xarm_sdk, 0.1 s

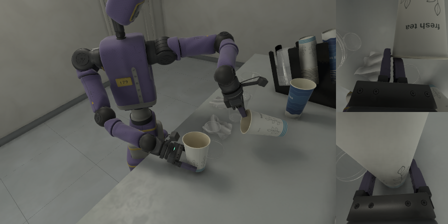R 417 208 815, 38 87 -32, 92 -40 1, 55. L 310 416 911, 7 43 -90, 95 -30 -7, 5. Camera 868 126 1385, -80 2 -60, 10 99 -11
right.set_servo_cartesian([416.9, 208.2, 815.0, 178.8, -71.6, 67.7])
right.set_gripper_position(683)
left.set_servo_cartesian([309.8, 415.7, 910.7, -175.8, -25.7, 70.6])
left.set_gripper_position(61)

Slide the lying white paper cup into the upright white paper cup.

right.set_servo_cartesian([407.4, 196.6, 817.0, 179.1, -71.1, 71.4])
right.set_gripper_position(644)
left.set_servo_cartesian([321.6, 391.1, 964.9, -181.9, -13.9, 75.0])
left.set_gripper_position(78)
